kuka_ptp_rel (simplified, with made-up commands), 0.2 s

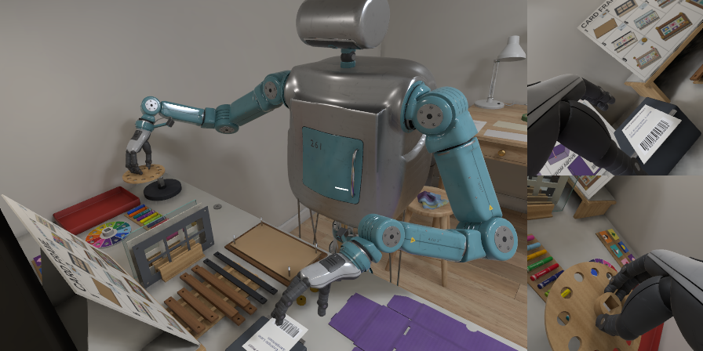R joints 8 58 31 81 74 -82 -37, 413 -599 992, 1 0 -100, 97 25 1, 27, tips 15 26 124, 25 68 125, 7 68 125. L joints 7 32 -17 125 12 -51 23, 496 198 948, 46 -12 -88, -85 23 -48, 96, tips 15 12 123, 21 -106 124, 4 -106 125. Torso joints 344. Base. Camera 849 511 1496, -60 -66 -46, -71 70 -8

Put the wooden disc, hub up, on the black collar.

R: PTP_REL {A1 -5.15, A2 0.44, A3 8.45, A4 -5.21, A5 1.64, A6 -2.38, A7 -7.71}
R: GRIP(12.2)
